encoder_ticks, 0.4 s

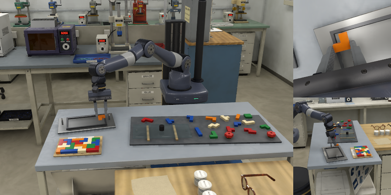R joints 49 70 23 11 80 -59, 544 -496 62, 22 3 -98, 15 -99 0, 34. Torso joints 424. Base. Camera 1936 -397 716, -92 9 -38, 9 100 0
2608,2848,2311,2172,2957,1374,34,424,0,0,2048

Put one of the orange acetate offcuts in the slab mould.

2608,2848,2311,2172,2958,1374,30,424,7,-103,2052
